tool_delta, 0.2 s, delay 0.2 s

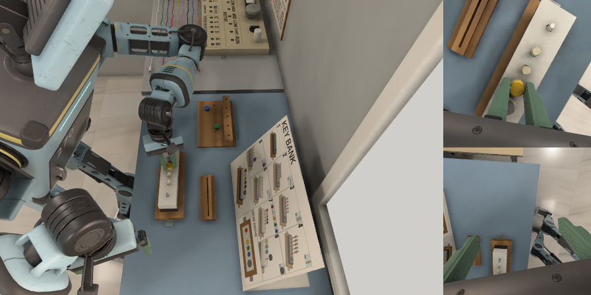R -192 615 144, 0 100 -1, -94 0 -33, 110. L -148 823 485, 9 96 -25, -95 1 -30, 20. Base. Camera 920, 2 83 56, 100 -2 0

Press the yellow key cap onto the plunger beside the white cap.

R501500500500500500500 L498500509500499500480 B500500500
